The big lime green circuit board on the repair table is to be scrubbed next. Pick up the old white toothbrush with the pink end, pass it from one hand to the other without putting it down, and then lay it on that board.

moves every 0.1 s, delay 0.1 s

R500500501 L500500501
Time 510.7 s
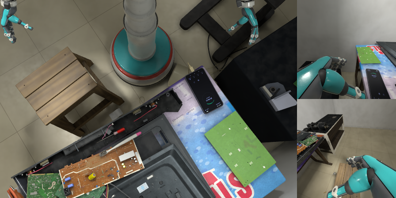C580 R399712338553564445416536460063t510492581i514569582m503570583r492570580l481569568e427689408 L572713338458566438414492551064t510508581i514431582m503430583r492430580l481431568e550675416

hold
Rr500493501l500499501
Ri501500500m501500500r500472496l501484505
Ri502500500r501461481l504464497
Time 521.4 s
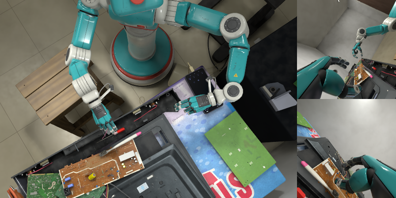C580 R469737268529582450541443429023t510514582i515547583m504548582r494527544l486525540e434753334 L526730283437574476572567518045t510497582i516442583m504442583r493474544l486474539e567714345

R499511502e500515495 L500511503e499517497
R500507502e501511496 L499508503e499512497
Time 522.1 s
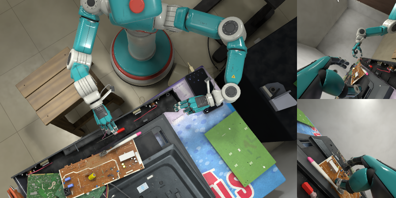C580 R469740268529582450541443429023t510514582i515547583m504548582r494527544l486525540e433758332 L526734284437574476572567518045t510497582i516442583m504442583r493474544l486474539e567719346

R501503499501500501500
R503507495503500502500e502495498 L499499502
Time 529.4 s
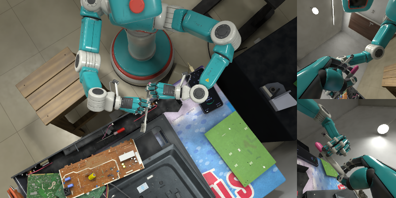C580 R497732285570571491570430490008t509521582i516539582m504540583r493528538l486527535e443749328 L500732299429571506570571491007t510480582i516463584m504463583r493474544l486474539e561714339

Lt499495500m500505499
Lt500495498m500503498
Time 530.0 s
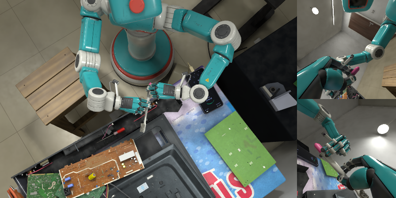C580 R497732285570571491570430490008t509521582i516539582m504540583r493528538l486527535e443749328 L500732299429571506570571491003t510478582i515465583m504465583r493474542l486474538e561714339

Lt501490497r500500498l501500498
hold
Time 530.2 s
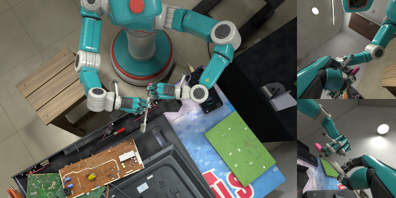C580 R497732285570571491570429490008t509521582i516539582m504540583r493528538l486527535e443749328 L500732299429571506570571491003t510478582i515466583m505465583r493474541l486474537e561714339

Rt501507498i499497499m500497499
Rt500502500i500499500m500499500
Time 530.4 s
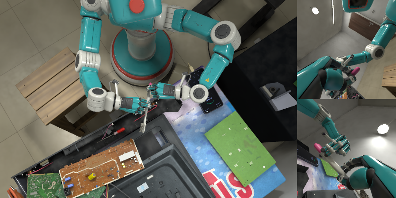C580 R497732285570571491570429490008t509521582i515539582m504540583r493528538l486527535e443749328 L500732299429571506570571491003t510479582i515466583m505465583r493474540l486474536e561714339

Rt500499500i500501500m500501500 Lt502489497m499505498r500499499l500499499
Rt500497500i500503500m500503500
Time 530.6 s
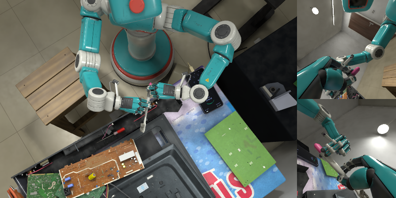C580 R497732285570571491570429490010t509520583i516540583m504540583r493528538l486527535e443749328 L500732299429571506570571491003t510479582i515466583m505465583r493474540l486474536e561714339

Rt500495500i500505500m500505500
Rt500489499i500512500m500512499r500499502l500500501
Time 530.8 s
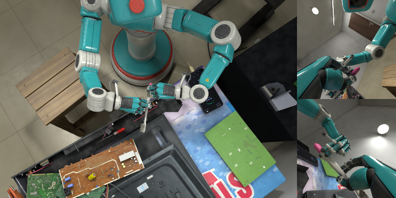C580 R497732285570571491570430490014t509518582i515542582m504542583r493528538l486527535e443749328 L500732299429571506570571491003t511479582i515466583m504466583r493473539l486473535e561714339

Rm500511500r500499503l500499503
Rt501494500i500507500m500507500l500499502
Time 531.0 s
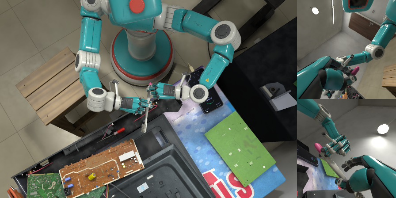C580 R497732285570571491570430490029t509511582i516550583m504550583r493527540l485527536e443749328 L500732299429571506570571491003t511479582i515466583m504466583r493473539l486473535e561714339

Rl500500502
Rr500500501l500500501
Rr500500501
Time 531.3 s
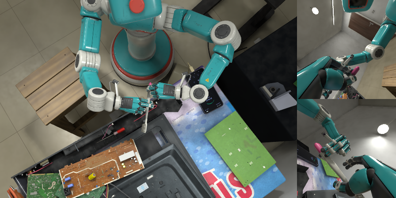C580 R497732285570571491570430490034t510509582i516552583m504553583r493527541l485527538e443749328 L500732299429571506570571491003t511479582i515466583m504466583r493473539l486473535e561714339

Rr500500501l500500501 Li499504498r500499499l500500499
Rr500500501
R497497503r500500501
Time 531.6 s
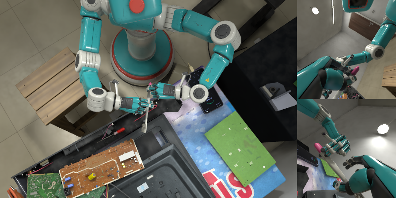C580 R497732285570571491570430490034t510509582i516552583m504553583r493527542l485527538e443749328 L500732299429571506570571491003t511479582i516465583m504466583r493473539l486473535e561714339

R494494503r500500501
R489489504r500500501l501499501 Lt500489496i499506498
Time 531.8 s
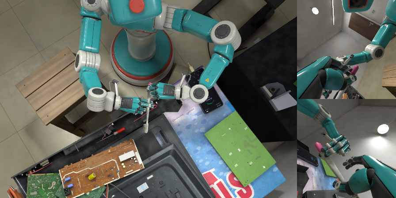C580 R497731286570571491570429490034t510509582i516552583m504553583r493527542l485527538e443748328 L500732299429571506570571491003t511478582i516465583m504466583r494472538l486473534e561714339

R483485505500501500500 L500499501500499500500
R477483508500505501500 L505500499500496500500
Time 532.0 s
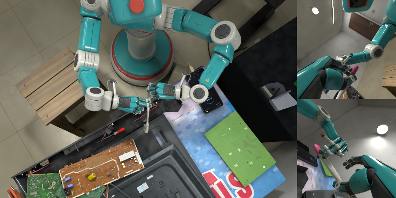C580 R494729286570571491570430490034t510509582i516552583m504553583r493527543l486526539e441747328 L500732299429571506570571491003t511478582i516465583m504466583r494472538l486473534e561714340

R472484512500509502500 L512501495501493499500
R468488516500513503500e466501509 L522502490501487498500
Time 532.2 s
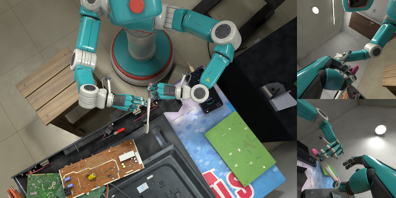C580 R489725287569572488570430487034t510509582i516552583m504553583r493527543l486526539e436747329 L502732298429571504570571494003t511478582i516465583m504466583r494472538l486473534e562715341

R466492519501516504500 L531502484502481497500
R468494520501518503500 L538503481503477495500
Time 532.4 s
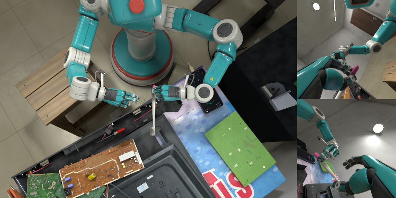C580 R482723290565573481570432479034t510509582i516552583m504553583r493527543l486526539e427747332 L507733295430572497572570503003t511478582i516465583m504466583r494472538l486473534e565716344

R472495518501517503500 L541504478503475495500
R479497514501512503500 L543504477503474495500
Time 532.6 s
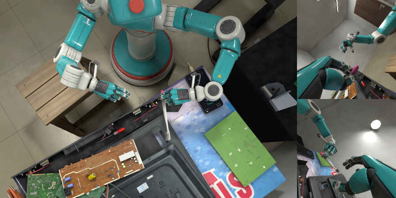C580 R475722294560575473568434469034t510509582i516552583m504553583r493527543l486526539e421748336 L516734290435574487572567517003t511478582i516465583m504466583r494472538l486473534e567717347

R486498509500508502500 L543504477503473495500
R493499505 L543505477503473495500t499489496
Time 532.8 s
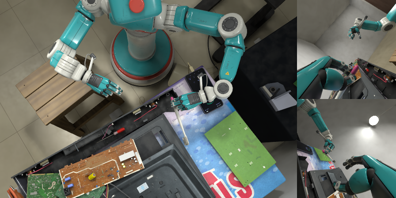C580 R471721297556576469567436463034t510509582i516552583m504553583r493527543l486526539e418748337 L525735284440577477570564533003t511478582i516465583m504466583r494472538l486473534e568717349

R497499503500501500500 L542506477503474495500
L542510477503476495500
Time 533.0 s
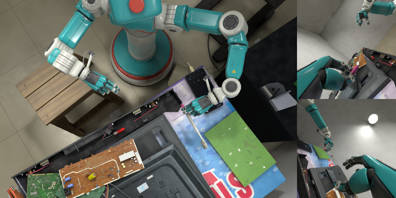C580 R470721297555577467567436462034t510509582i516552583m504553583r493527543l486526539e417748338 L535736279448579468564561547003t511478582i516465583m504466583r494472538l486473534e568716350

L541514478503477495500
L540518478503477495500
